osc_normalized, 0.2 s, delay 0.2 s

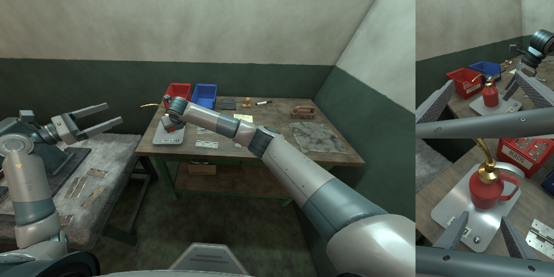R 692 220 77, 47 30 -83, 53 -85 0, 68. L 572 423 257, 77 -63 -7, -64 -77 -1, 128. Camera 135 7 589, 69 4 -72, 6 -100 0

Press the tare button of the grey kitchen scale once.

[-0.016, 0.001, -0.055, -0.004, -0.001, 0.003, 0.96, 0.000, 0.000, 0.000, 0.000, 0.000, 0.000, -1.00]
